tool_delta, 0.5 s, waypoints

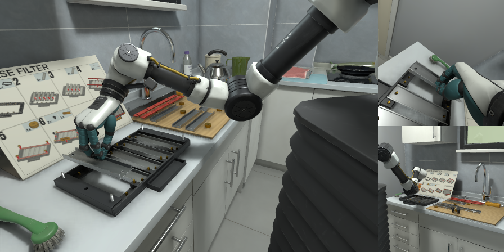R -220 273 434, -7 99 -14, -47 -16 -87, 0, tips 14 40 124, 23 52 126, 5 53 126, -10 42 56, -22 42 51. Base. Camera 359, -1 43 91, 100 2 0

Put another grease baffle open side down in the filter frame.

R502492545496499501500t501516494i498491497m500493495r500499500l500500500 B500500500
